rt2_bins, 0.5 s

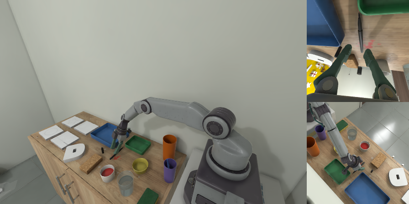R 572 -14 45, 19 38 -91, -94 34 -6, 34. Camera 48 381 659, 47 -77 -43, -85 -52 0

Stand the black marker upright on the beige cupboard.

0 127 128 108 128 128 128 167
